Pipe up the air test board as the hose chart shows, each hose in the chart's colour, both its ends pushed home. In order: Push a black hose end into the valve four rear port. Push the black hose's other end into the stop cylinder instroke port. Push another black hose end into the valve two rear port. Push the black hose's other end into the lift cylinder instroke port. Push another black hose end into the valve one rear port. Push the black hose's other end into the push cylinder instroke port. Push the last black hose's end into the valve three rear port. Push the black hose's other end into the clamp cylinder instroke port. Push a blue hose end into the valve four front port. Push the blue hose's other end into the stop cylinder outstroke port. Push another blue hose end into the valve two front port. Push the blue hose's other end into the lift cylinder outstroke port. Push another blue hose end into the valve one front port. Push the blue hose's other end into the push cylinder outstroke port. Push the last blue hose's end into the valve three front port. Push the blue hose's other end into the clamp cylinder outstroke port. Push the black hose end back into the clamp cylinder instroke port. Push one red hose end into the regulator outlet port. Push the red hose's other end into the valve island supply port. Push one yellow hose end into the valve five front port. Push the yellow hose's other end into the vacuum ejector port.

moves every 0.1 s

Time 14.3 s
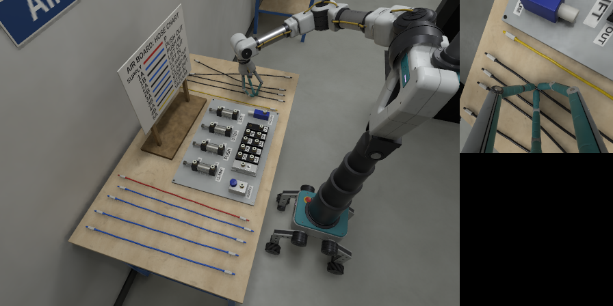C556 R535745514529595491409530529005t500491699i508504699m492504700e601646524

Rt500505500i496498500m504498500
Rt500505500i495498500m505497500
Rt500506500i495497500m506497500
Rt500502499i494497499m506496499
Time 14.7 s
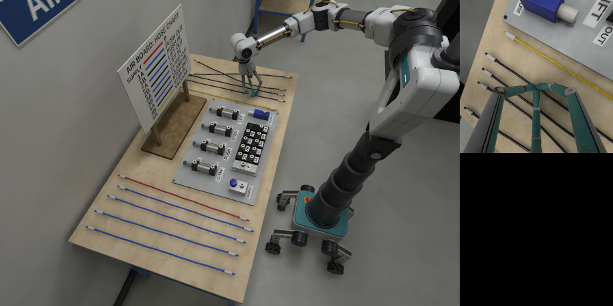C556 R535745514529595491409530529003t500492701i507504701m493504701e601646524

Ri493496499m508496499
Ri492496498m504498498
Rt500504499i494498498m506498498
Rt500508497i489495495m511495495
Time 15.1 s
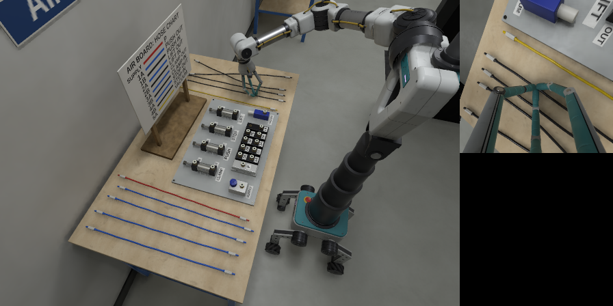C556 R534745514529595491409530529001t500493700i506502701m493502701e601646524

Rt500509497i487494494m514494494
R505500497
R515500494
R529500490
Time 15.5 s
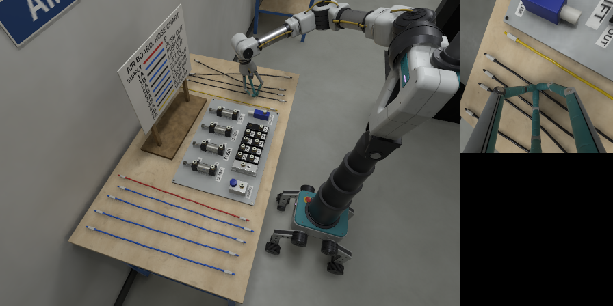C556 R537745513529595491409530529000t500494699i506502701m494502701e602646524

R544501485
R555501481
R563501479
R568501477e551490519
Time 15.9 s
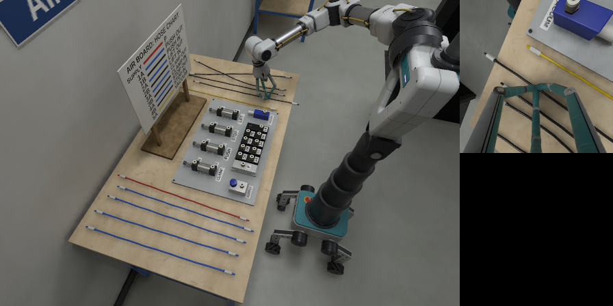C556 R554745507528596492409529529000t500494699i506503701m494502701e616645531

R569501477e551487517
R566501477499501499500
R558501479
R547501483
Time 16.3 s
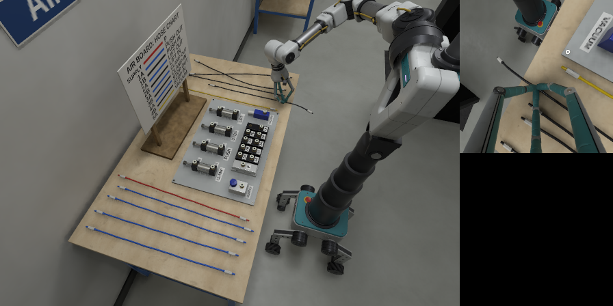C556 R575745501528596491409529529000t500495699i506503701m494502701e632640536

R532501488
R520501493t500507498i488494495m512494495
Rt500502499i494497497m507497497
R505501497t500496500i501502498m499501498
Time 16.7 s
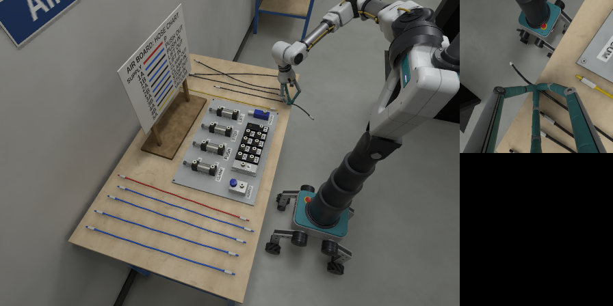C556 R581745499529595491409530529000t500494699i507503700m494503700e638639537

Rt500493500i504503499m496503499
Rt500492501i504504500m495504500
Ri504504500m495504500
R501499499t500496500i507505500m493505500
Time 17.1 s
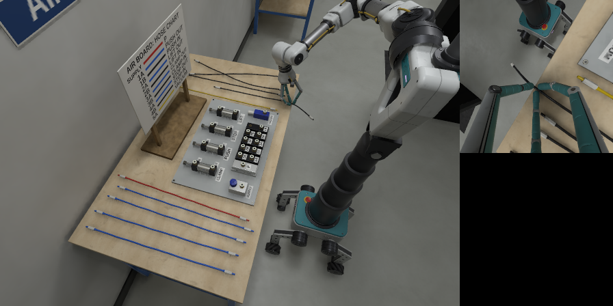C556 R582745498529595491409530529011t500486700i510506698m490505699e638639537

R499496499t500494500i511507501m489507501
R498493500i511507501m490507501
R496490500i508505501m492506501
R496490500i501500500m500501500
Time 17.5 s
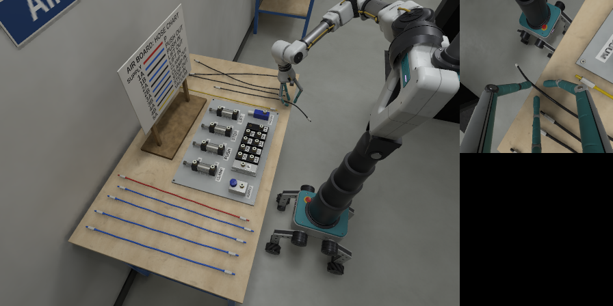C556 R581743499529595491409530529033t500481700i521513699m479513699e638639537

R497491500i496498500m503498500
Ri496497500m504497500
hold
R500498499500501500500
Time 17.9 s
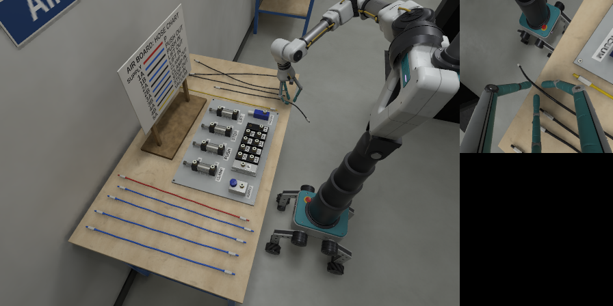C556 R580742499529595491409530529027t500481700i517510699m483510699e638638537

hold
hold
hold
hold
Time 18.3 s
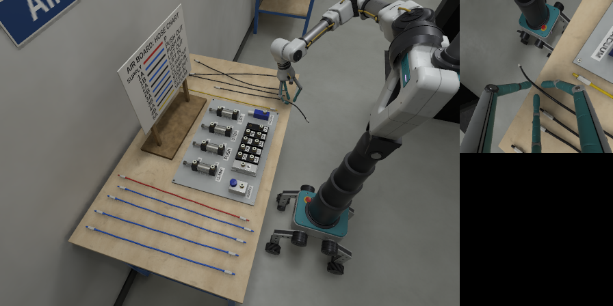C556 R580742499529595490410531530026t500481700i517510699m483510699e638638537

hold
hold
hold
R512499495501500501500
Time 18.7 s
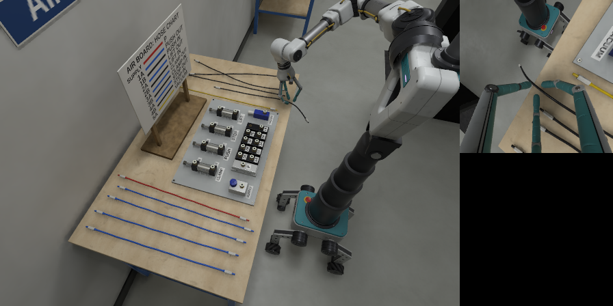C556 R580742499529595490410530530026t500481700i517510699m483510699e638638537

R525501491501499502500
R540505486501499503500
R549511483501499504500
R550522482501499505500
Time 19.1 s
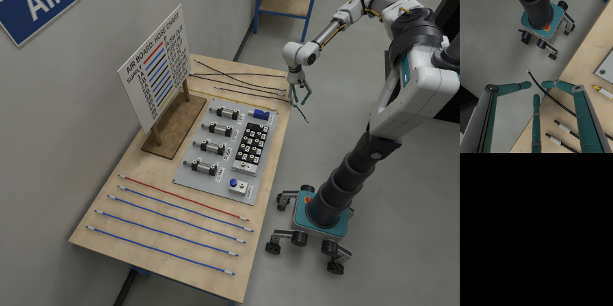C556 R593745495526596492408527530026t500481700i517510699m483510699e647636538

R545532484501499505500
R533536488
R521534492501500503500
R511525495
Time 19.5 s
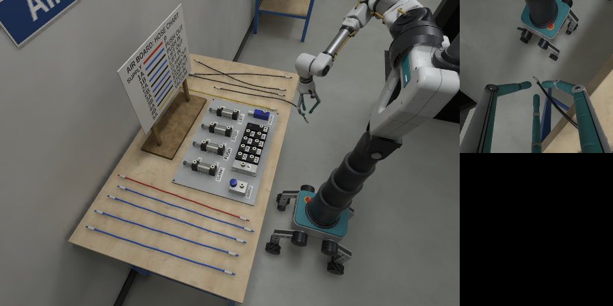C556 R603757491521597493407523529026t500481700i517510699m483510699e653637537

R505516497
hold
hold
hold
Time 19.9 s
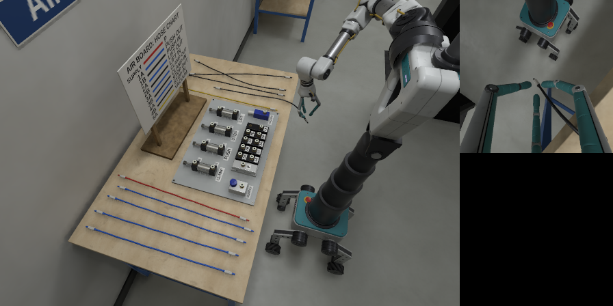C556 R604760491521598493407522529026t500481700i517510699m483510699e653639537

hold
hold
hold
hold
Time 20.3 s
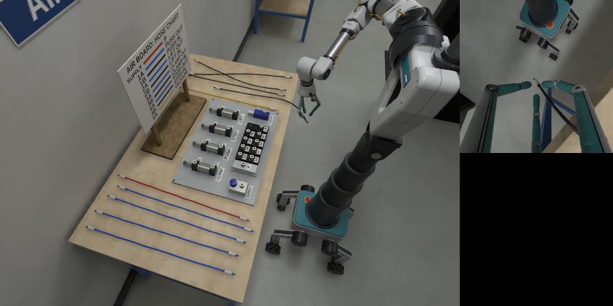C556 R604760491521598493407522529026t500481700i517510699m483510699e653639537

hold
hold
hold
hold
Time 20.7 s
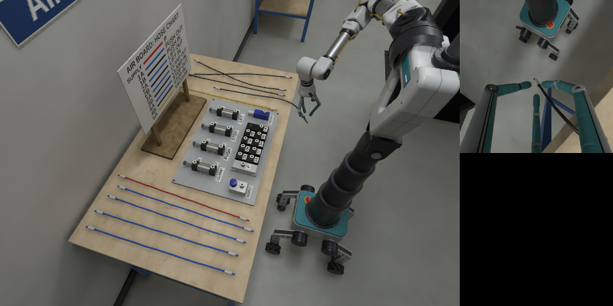C556 R604760491521598493407522529026t500481700i517510699m483510699e653639537

hold
hold
hold
hold
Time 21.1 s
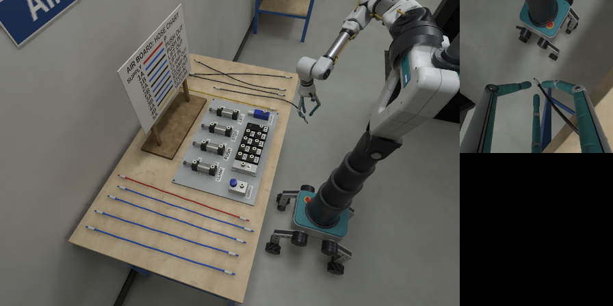C556 R604760491521598493407522529026t500481700i517510699m483510699e653639537

hold
R499505499499500497500
R497512500497500493500e483508499
R494519501496501490500
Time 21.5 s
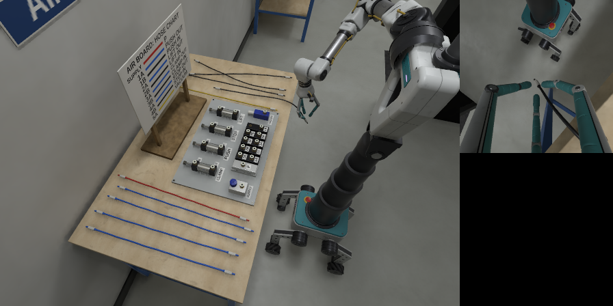C556 R603762491525596491408527529026t500481700i517510699m483510699e651640537

R493521501496501489500t500503500i498499500m502499500
R495517500497501491500t500503499m502498499
R497511499498500494500t500505498i494497498m505497498
Rt500502500i497499500m503498500
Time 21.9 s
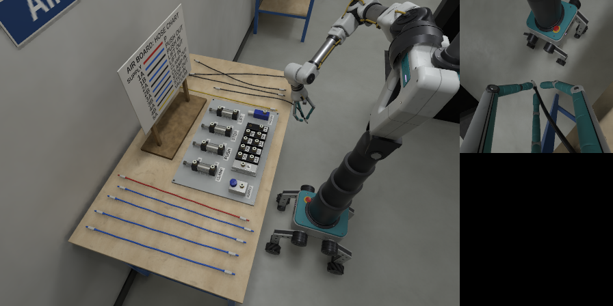C556 R602768491535593488411537528017t500485698i513507698m487508698e643645535

Rt500502500i496498499m503498500
Rt500499501i501500501m499501501
Rt500501500i498499500m502499500
Rt500503499i496498499m504498499
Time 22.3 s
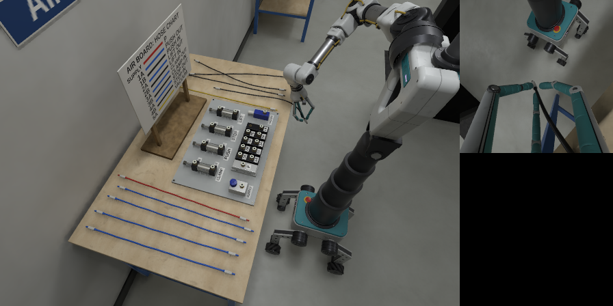C556 R602768491535593488412537528016t500485699i512507699m488507699e642646535

Rt500504501i497499501m503498501
Rt500503501i498499501m502499501
Rt500503501i498498501m503499501
Rt500506500i496497500m504498500
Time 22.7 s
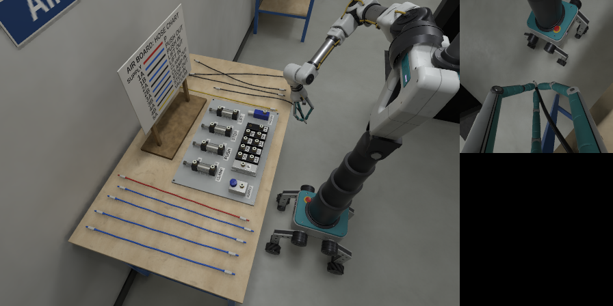C556 R602768491535593488412537528008t500490700i509505700m491505700e642646535

Rt500502500i499500500m501500500
Rt500506498i493496497m507496497
Rt500506498i492495497m508495497
Rt500505498
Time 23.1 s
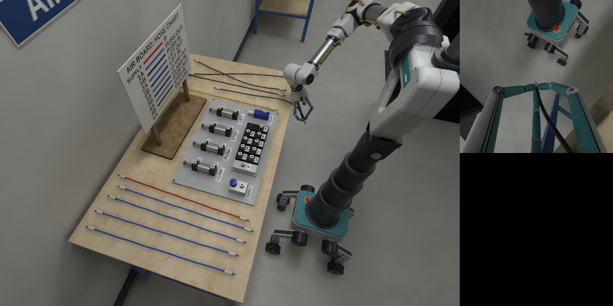C556 R602768491535593488412537528004t500493700i508505700m492505700e642646535

hold
hold
R499486499501499504500t500507497i490494496m510494496
R498471500501496507500t500508497m511494496
